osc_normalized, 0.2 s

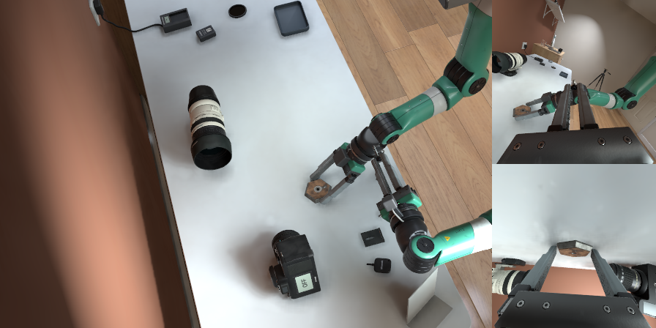R 452 -132 14, 73 1 -68, -1 100 0, 69. L 337 3 253, -3 -100 -1, -86 2 50, 12. Base. Camera 664 862 1562, -3 -59 -81, -96 25 -15

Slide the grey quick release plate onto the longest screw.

[0.000, 0.004, 0.000, -0.002, -0.006, 0.000, 0.36, 0.000, 0.000, 0.000, 0.000, 0.000, 0.000, 1.00, 0.000, 0.000, 0.000]
